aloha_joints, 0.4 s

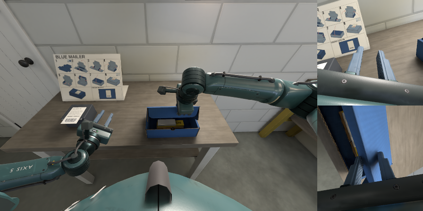R joints 86 34 -86 115 64 -88 -11, 469 -91 997, 41 2 -91, 91 3 41, 31. L joints 38 68 -82 134 -45 -66 78, 449 232 979, 99 -6 -8, -9 -89 -45, 28. Torso joints 417. Base. Head 0 43. Camera 112 0 1350, 73 0 -68, 0 -100 0
[0.655, 1.190, -1.438, 2.336, -0.790, -1.159, 1.363, 0.25, 1.494, 0.602, -1.501, 2.014, 1.112, -1.532, -0.196, 0.28, 0.417, 0.000, 0.000, 0.000, -0.001, 0.750]

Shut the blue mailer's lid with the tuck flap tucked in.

[0.763, 1.547, -1.420, 2.288, -0.618, -0.760, 1.042, 0.25, 1.419, 0.634, -1.606, 2.183, 0.786, -1.511, -0.022, 0.31, 0.417, 0.000, 0.000, 0.000, 0.000, 0.750]
